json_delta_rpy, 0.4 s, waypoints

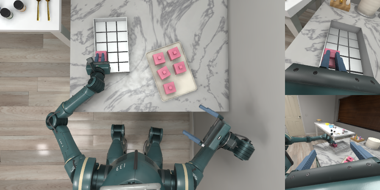R 351 -209 341, 44 89 -14, 87 -39 30, 110. L 627 230 70, 78 10 -62, 13 -99 0, 17. Base. Camera 407 13 1095, 3 -2 -100, 8 -100 2

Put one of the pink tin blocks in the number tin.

{"right": {"position": {"x": 0.2, "y": 0.2, "z": -0.1}}, "left": {"position": {"x": 0.1, "y": 0.0, "z": -1.9}, "rotation": {"roll": 0.0, "pitch": 0.3, "yaw": 0.1}, "grip": 0.29}, "base": {"forward": -0.6, "left": 0.0, "turn_left": 0.0}}
